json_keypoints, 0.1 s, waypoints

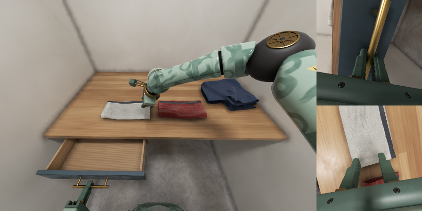R 572 78 935, 35 38 -86, 93 0 38, 36. L 244 316 718, 96 0 -27, -27 0 -96, 12. Base. Head 0 46. Camera 168 1 1325, 70 0 -72, 0 -100 0
{"right": {"points": [530.1, 31.8, 1037.8, 546.0, 77.7, 924.6, 597.7, 78.0, 945.8]}, "left": {"points": [128.4, 315.8, 750.5, 239.7, 316.1, 703.0, 248.3, 316.2, 733.5]}, "base": [0.0, 0.0, 0.000], "head": [0.000, 0.799]}

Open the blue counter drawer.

{"right": {"points": [529.1, 31.4, 1037.5, 545.2, 77.3, 924.3, 596.9, 77.5, 945.5]}, "left": {"points": [79.4, 315.9, 755.4, 192.3, 316.0, 713.6, 197.7, 316.1, 732.9]}, "base": [-0.2, 0.0, 0.000], "head": [0.007, 0.800]}
